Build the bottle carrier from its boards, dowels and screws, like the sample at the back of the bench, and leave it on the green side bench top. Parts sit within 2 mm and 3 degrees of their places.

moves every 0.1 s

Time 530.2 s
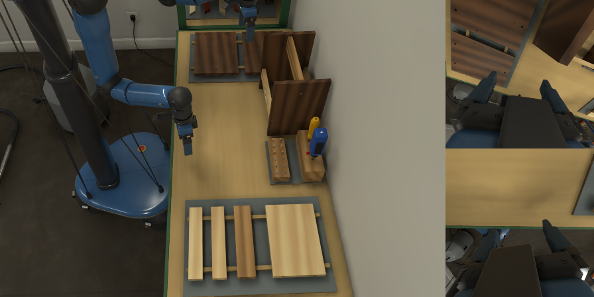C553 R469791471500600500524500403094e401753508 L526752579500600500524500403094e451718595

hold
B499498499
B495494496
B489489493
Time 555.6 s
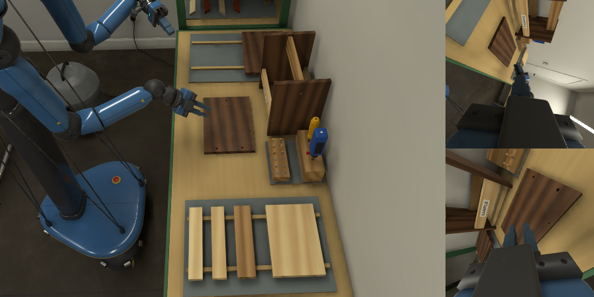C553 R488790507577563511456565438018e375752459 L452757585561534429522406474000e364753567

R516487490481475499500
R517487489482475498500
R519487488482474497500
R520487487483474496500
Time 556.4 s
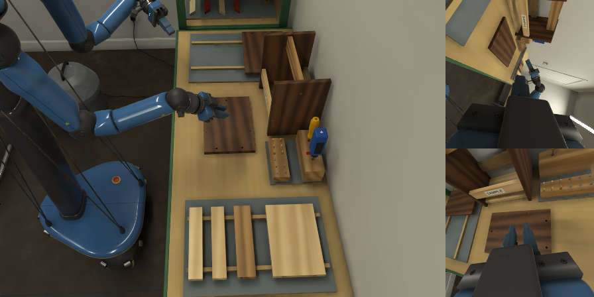C553 R505777495567566534526521406018e390748456 L451757585561534429522406474000e364753567

R520482475489477492500
R517484477492480493500
R512488483494485494500
R507492489496491496500
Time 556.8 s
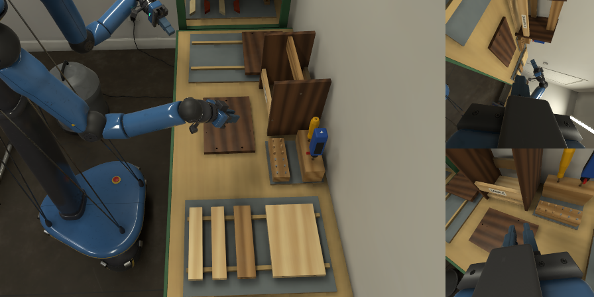C553 R514769484561564546559502419018e399745452 L452757585561534429522406474000e364753567

R502496495498496498500
hold
R500499500
hold
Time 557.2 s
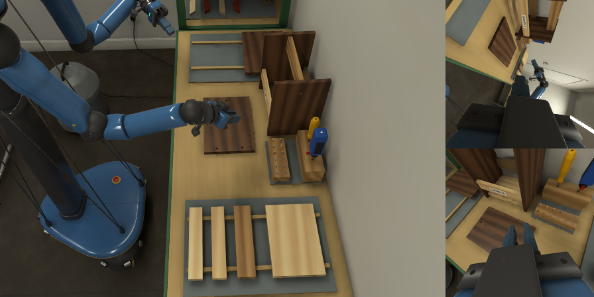C553 R514768482560564547562500421018e400744451 L451757585561534429522406474000e364753567

hold
B504500499
B511499499
B518499498
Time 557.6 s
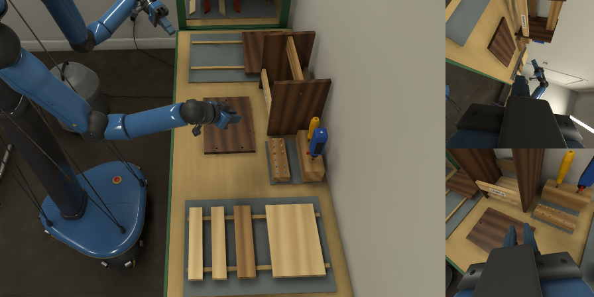C553 R516768482561564547561500421018e402744451 L453757585561534429521406474000e366753567

B524499498
B529499497
B531499497
B531499497
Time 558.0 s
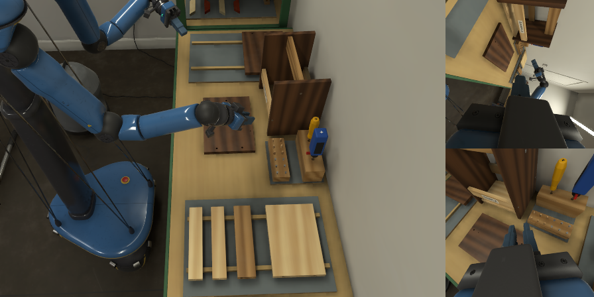C553 R528768481561564547561500421018e414744451 L466757584561534428522406474000e379753567

B529499497
B525499498
B520499498
B513499499
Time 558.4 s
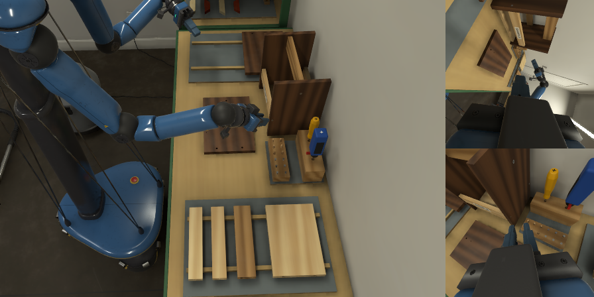C553 R540769479561564546560500420018e425744450 L479757583560534428522406473000e391753567

B506500499
hold
hold
hold
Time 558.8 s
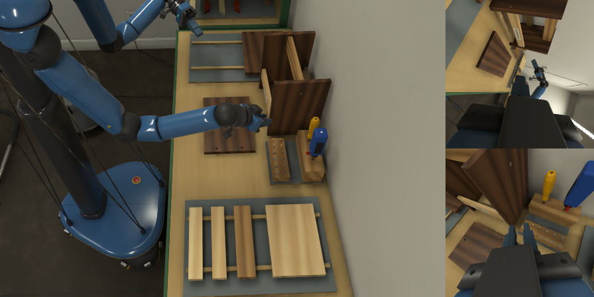C553 R541768479561564546560500420018e426744450 L480757582560534428521406473000e392753567

hold
hold
hold
hold
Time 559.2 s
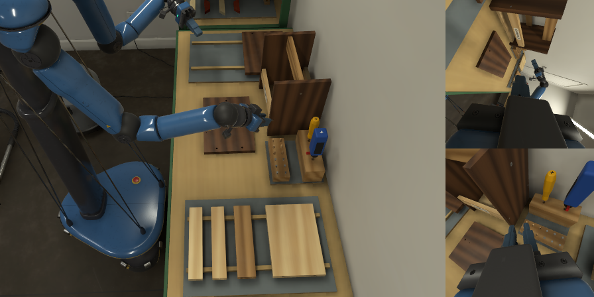C553 R541768479561564546560500420018e426744450 L480757582560534428521406473000e392753567

hold
hold
hold
R500503500e500503500 L500503500e500503500
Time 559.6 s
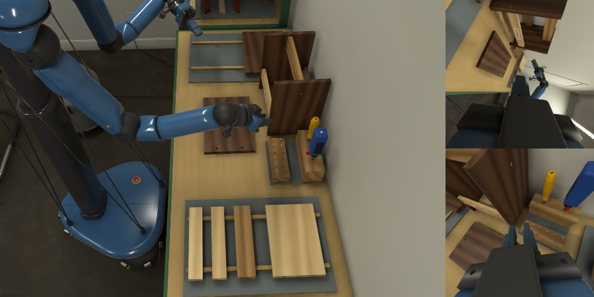C553 R541768479561564546560500420018e426744450 L480757582560534428521406473000e392753567

R500510500e500510500 L500510500e500510500
R500517500e500517500 L500517500e500517500
R500523500e500521500 L500523500e500520500
R500526500e500521500 L500526500e500521499
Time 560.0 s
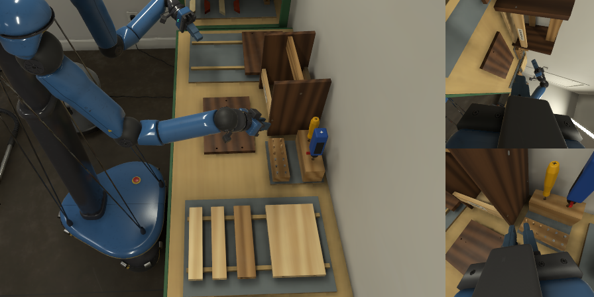C553 R541776479561564546560500420018e426750450 L480764582560534428521406473000e392759566

R500522500e500521500 L500522500e500521500
R500520500e500521500 L500520500e500521500
R500520500e500521500 L500520500e500521500
R500520500e500521500 L500520500e500521500
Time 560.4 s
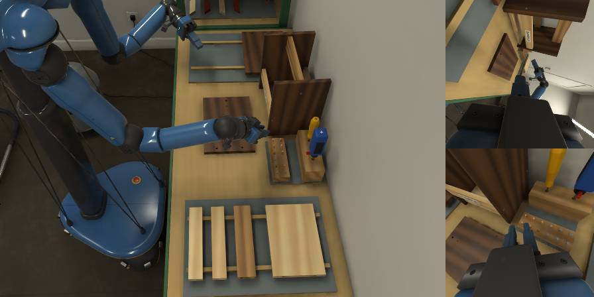C553 R541784479561564546560500420018e426760450 L480773583560534428521406473000e392768566

R500521500e500521500 L500520500e500521500
R500520500e500521500 L500520500e500521500
R499515500e500521500 L500516500e500521500
R499507500e501514500 L499508500e501515501
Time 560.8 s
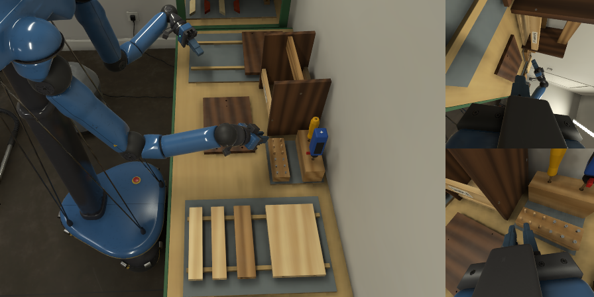C553 R541794479561564546560500420018e426769450 L480783583560534428521406474000e392777566

R500502500
hold
hold
hold
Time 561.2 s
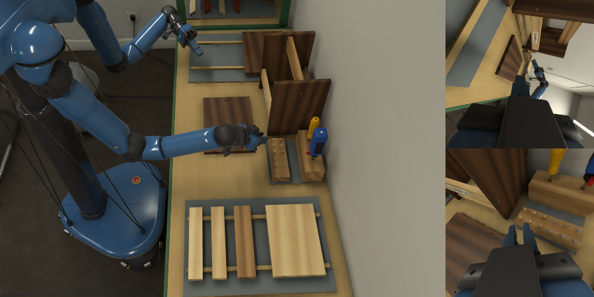C553 R541794479561564546560500420018e426770450 L480783583560534428521406473000e392779567

R502501501
R504502503
R508503506
R512504508
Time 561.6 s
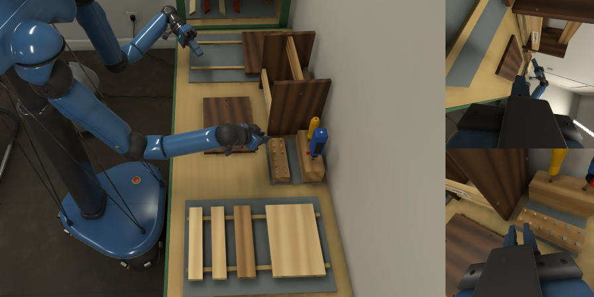C553 R542795480561564546560500420018e428769451 L480783583560534428521406473000e392779567

R515505511
R517505513
R516505512
R514504509
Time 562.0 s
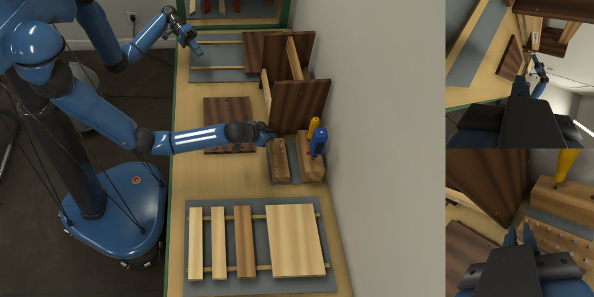C553 R550798485561564546560500420018e435765453 L480783583560534428521406473000e392779567

R509503507
R505502504
R502500502
hold
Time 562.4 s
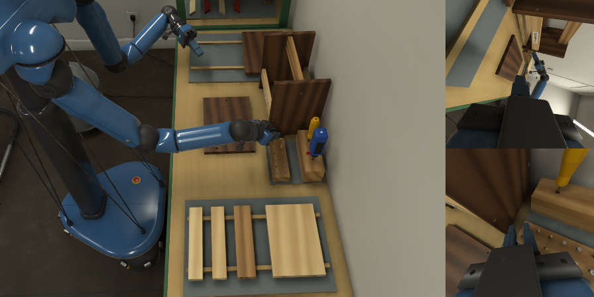C553 R553798488561564546560500420018e437764454 L480783583560534428521406473000e392779567

hold
hold
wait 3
R500502499
R500505499
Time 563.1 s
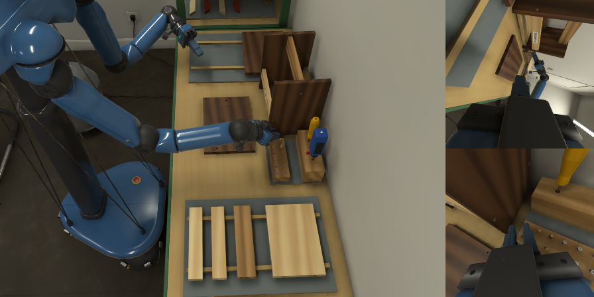C553 R553799487561564546560500420018e437764454 L480783583560534428521406473000e392779567

R500508499
R500510499
R500510499
R500509499
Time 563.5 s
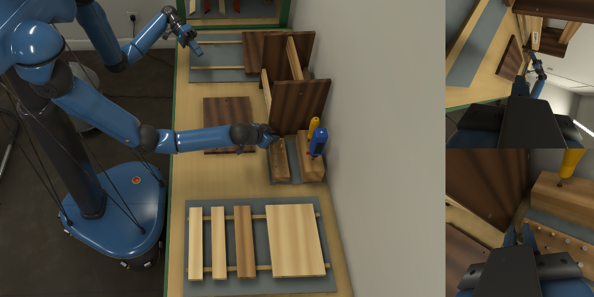C553 R553803487561564546560500420018e437764453 L480783583560534428521406473000e392779567

R500506500
R500504500
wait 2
R500499500500500500482
hold
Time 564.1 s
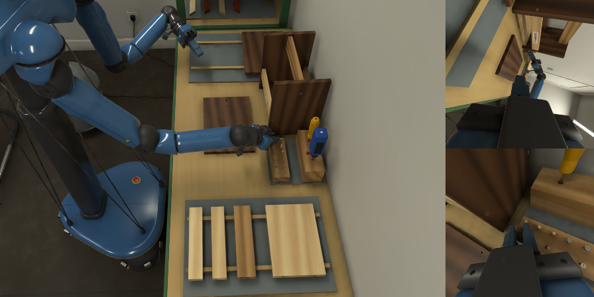C553 R553805487561564546560500420018e438763453 L480783583560534428521406473000e392779567

hold
hold
hold
hold
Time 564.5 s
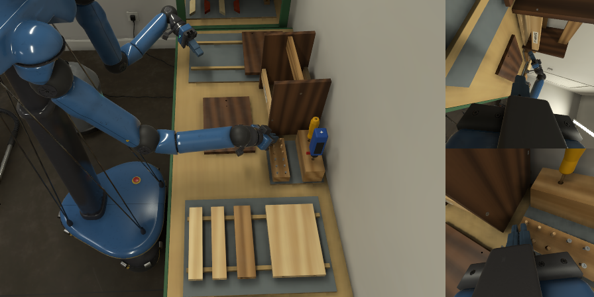C553 R553805487561564546560500420006e438763453 L480783583560534428521406473000e392779567

hold
hold
R499498500
R499495500
R500491500
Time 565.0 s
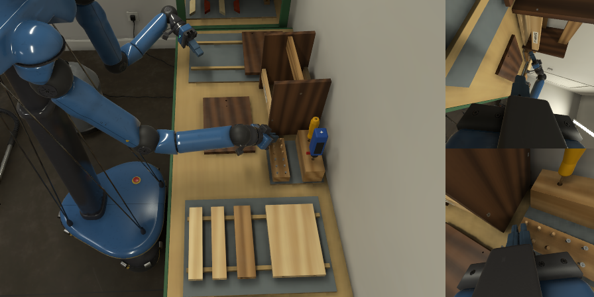C553 R553804487561564546560500420006e437764453 L480783583560534428521406473000e392779567

R499487500
R496483500500499499500
R490482500
R481485498500499498500
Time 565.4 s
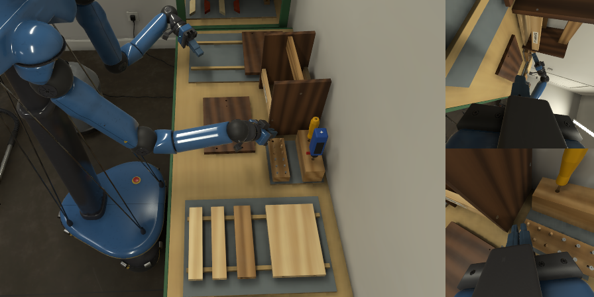C553 R551797487561564546561499421006e435765453 L480783583560534428521406473000e392779567

R471492497500498497500
R461503496
R455512495501500500500
R458517495501501501500
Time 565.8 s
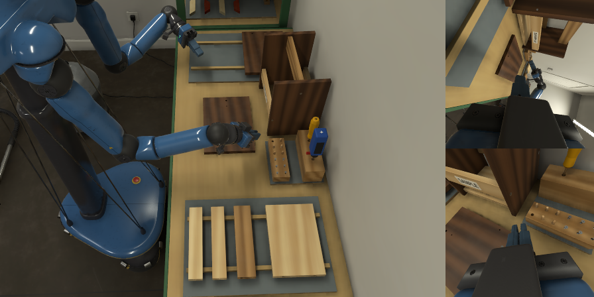C553 R533799485562562547561498421006e420773452 L480783582560534428521406473000e392779567

R466519496500501502500
R477515497500501502500
R486510499500501502500 L501500500
R493505499
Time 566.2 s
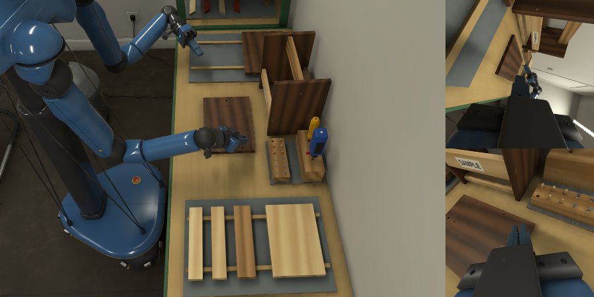C553 R523804484561564546560500420006e409777451 L480783582560534428521406473000e392779567

hold
R500499500
hold
hold
R500500500
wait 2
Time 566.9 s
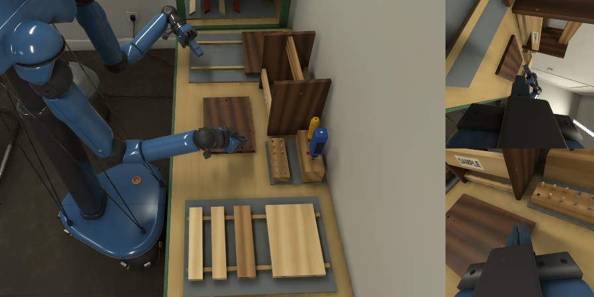C553 R523805484561564546560500420006e408777451 L480783583560534428521406473000e392779567

R500501500
R501503500
R501505501500500499500
R501507501501500499500
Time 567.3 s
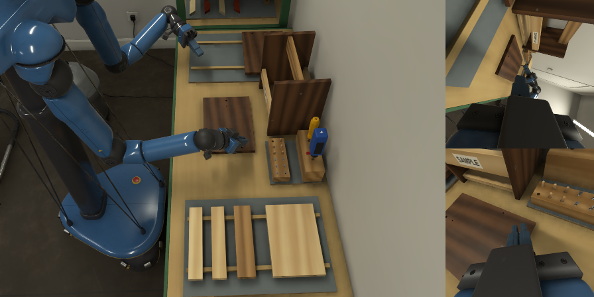C553 R524806484562564546560500420006e408777451 L480783582560534428521406473000e392779567

R500509500
R500510500
R500511500
R500513500
